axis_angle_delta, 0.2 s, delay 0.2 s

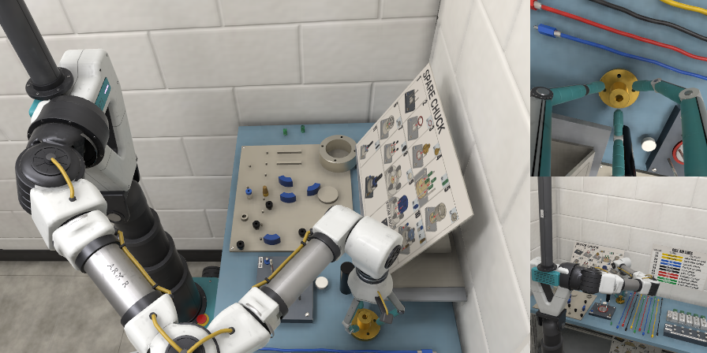R 580 -264 37, 0 -1 -100, -97 25 0, 47, tips 0 -30 199, 26 15 200, -26 15 200. Base. Camera 482 -727 1073, -10 64 -76, 99 5 -9

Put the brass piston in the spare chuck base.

position: 0.0 0.0 0.0; gripper: 3.2; thumb: 0.0 0.8 0.0; index: -0.7 -0.4 0.0; middle: 0.8 -0.4 0.0
